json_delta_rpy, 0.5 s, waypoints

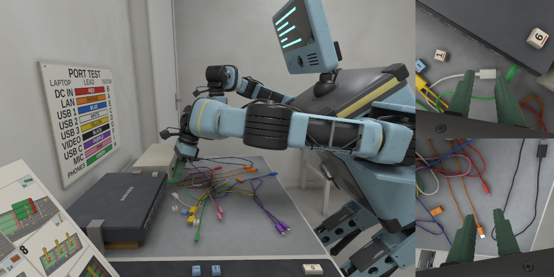R 510 -180 207, 3 2 -100, 35 -94 0, 23. L 651 74 82, 34 10 -94, 30 -95 0, 27. Base. Camera 524 805 398, 2 -97 -25, -100 -2 -3

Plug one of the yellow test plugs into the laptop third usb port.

{"right": {"position": {"x": 0.2, "y": -0.6, "z": -0.1}}, "left": {"position": {"x": -39.0, "y": 70.7, "z": -3.0}, "rotation": {"roll": 0.1, "pitch": 0.1, "yaw": 37.2}}, "base": {"forward": -0.5, "left": 0.5, "turn_left": 0.0}}
